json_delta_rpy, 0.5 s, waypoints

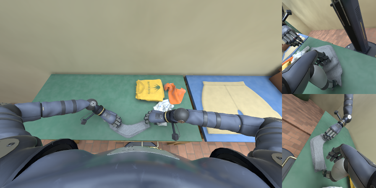R 288 -56 902, 2 13 -99, 14 98 14, 35, tips 15 22 125, 21 71 125, 4 71 125, -13 73 122, -28 74 109. L 288 214 823, -4 -10 -99, 41 91 -11, 59, tips 15 -10 124, 21 -84 125, 4 -84 125, -13 -85 122, -28 -87 109. Base. Head 3 58. Camera 119 4 1528, 53 3 -85, 5 -100 0

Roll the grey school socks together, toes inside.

{"right": {"position": {"x": -0.1, "y": -0.1, "z": 0.0}, "thumb": {"thumb_x": 0.1, "thumb_y": -0.2, "thumb_z": 0.0}, "index": {"index_x": 0.0, "index_y": 0.1, "index_z": 0.0}, "middle": {"middle_x": 0.0, "middle_y": 0.1, "middle_z": 0.0}, "ring": {"ring_x": 0.0, "ring_y": 0.1, "ring_z": 0.0}, "little": {"little_x": 0.0, "little_y": 0.2, "little_z": 0.0}}, "left": {"position": {"x": -1.2, "y": -2.4, "z": -5.6}, "rotation": {"roll": 0.2, "pitch": -0.1, "yaw": -0.1}, "grip": 0.52, "thumb": {"thumb_x": 0.0, "thumb_y": -7.2, "thumb_z": 0.0}, "index": {"index_x": 0.0, "index_y": 4.0, "index_z": 0.0}, "middle": {"middle_x": 0.0, "middle_y": 2.9, "middle_z": 0.0}, "ring": {"ring_x": 0.0, "ring_y": 7.8, "ring_z": 0.0}, "little": {"little_x": 0.1, "little_y": 7.3, "little_z": 0.1}}, "head": {"pan": -0.2, "tilt": 0.0}}
